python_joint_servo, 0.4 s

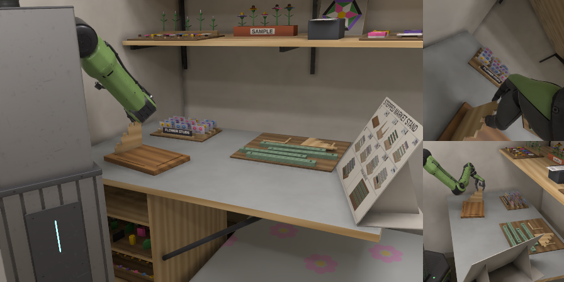R joints 14 38 102 -113 57, 429 -466 144, -26 -5 -96, 33 -94 -4, 18, tips 15 24 124, 15 71 125, 6 44 63, -10 41 59. Torso joints 739. Base. Camera -1167 144 559, 82 -50 -30, -53 -85 -3
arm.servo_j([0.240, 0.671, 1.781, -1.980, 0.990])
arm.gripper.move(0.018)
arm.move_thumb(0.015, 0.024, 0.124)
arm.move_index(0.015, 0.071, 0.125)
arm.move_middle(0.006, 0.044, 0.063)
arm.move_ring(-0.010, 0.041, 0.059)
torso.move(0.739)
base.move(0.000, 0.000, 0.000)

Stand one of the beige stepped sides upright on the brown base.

arm.servo_j([0.242, 0.669, 1.786, -1.986, 0.991])
arm.gripper.move(0.003)
arm.move_thumb(0.016, 0.034, 0.122)
arm.move_index(0.016, 0.062, 0.123)
arm.move_middle(0.006, 0.045, 0.063)
torso.move(0.733)
